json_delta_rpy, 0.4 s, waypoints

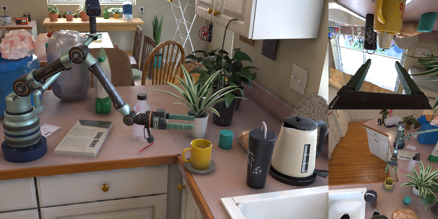R 611 292 190, 90 43 0, -43 90 -1, 70. Camera 1172 -802 743, -49 79 -38, 84 54 2

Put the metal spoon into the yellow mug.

{"arm": {"position": {"x": -42.1, "y": -19.5, "z": 27.7}, "rotation": {"roll": -3.3, "pitch": 7.4, "yaw": -0.2}, "grip": 1.00}}
